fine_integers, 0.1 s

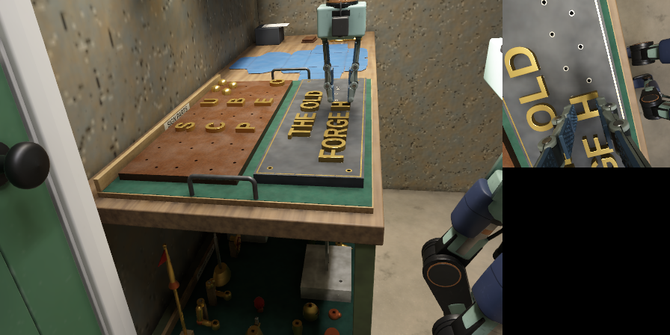R 376 -123 920, 1 0 -100, -100 1 -1, 30. Base. Camera 327 777 1202, 26 -85 -46, -96 -24 -9
37612,-12313,92024,-22078,22306,-98,3018,0,0,0

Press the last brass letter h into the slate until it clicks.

37611,-12312,91674,-22080,22304,-97,3016,15,3,0
